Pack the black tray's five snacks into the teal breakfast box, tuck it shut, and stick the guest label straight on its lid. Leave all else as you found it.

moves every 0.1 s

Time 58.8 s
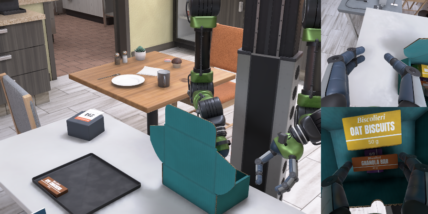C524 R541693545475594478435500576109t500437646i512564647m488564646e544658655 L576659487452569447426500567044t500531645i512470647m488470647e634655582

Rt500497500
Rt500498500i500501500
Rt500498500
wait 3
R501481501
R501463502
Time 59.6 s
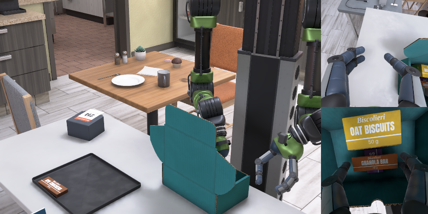C524 R541692545475594478435500576115t500433646i512565647m488566646e544658655 L576659487452569447426500567044t500531645i512470647m488470647e634655582

R501446505
R498444510t500495500i500505500m500505500
R486454519499499501500t500494500i500507500m500506500
R472470529499499502500m500505500
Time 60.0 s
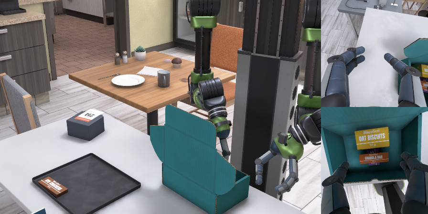C524 R540674548475594477434500575124t500429646i512570647m488570646e544657652 L576659486452569447426500567044t500531645i512470647m488470647e634655582

R459485538498499503500
R451494543498499504500
R448498545498499504500
R447499546498499504500
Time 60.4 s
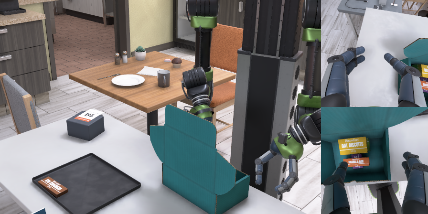C524 R525670561472593475433500574126t500427646i512572647m488572646e545657664 L576659487452569447426500567044t500531645i512470647m488470647e634655582

R447499545498499504500
R447499544498499504500
R446500540498499504500
R446500535498499504500
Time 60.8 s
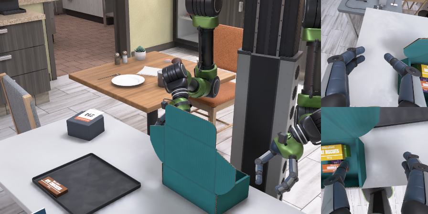C524 R506670575469591471432500573126t500427646i512572647m488572646e551656671 L576659487452569447426500567044t500531645i512470647m488470647e634655581

R446501529498499504500
R445502523498499504500
R445503516498499504500
R445503510498499504500
